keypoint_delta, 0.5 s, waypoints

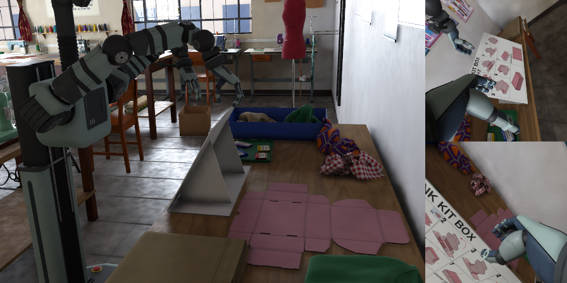R 35 279 1330, -17 99 4, 96 17 -23, 38, tips 13 14 104, 18 65 105, 3 65 105, -10 66 102. L -105 314 1612, 0 100 0, -44 0 90, 81, tips 13 10 103, 18 -89 104, 3 -89 105, -11 -90 102. Base. Camera 577, -1 29 96, 100 4 0

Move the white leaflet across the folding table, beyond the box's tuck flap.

R494547502513502497485497503t500506500i500491500m500491500r500491500 L501501502500500499500500499 B500500500
